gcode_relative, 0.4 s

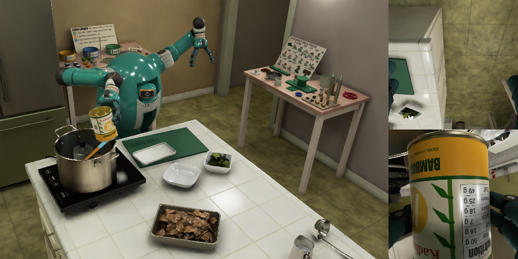R 527 -643 366, 57 -74 -36, 82 54 18, 77, tips 0 -50 145, 12 44 147, -12 44 147. L 279 309 306, 28 -11 -95, 35 94 0, 126, tips 0 75 145, 12 -74 146, -12 -74 146. Base. Camera 1621 -1476 1115, -53 69 -50, 77 63 6

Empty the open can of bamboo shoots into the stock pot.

T1 G91 G1 X-3.9 Y19.4 Z-15.1 A8.6 B-12.1 C7.4 S62.2
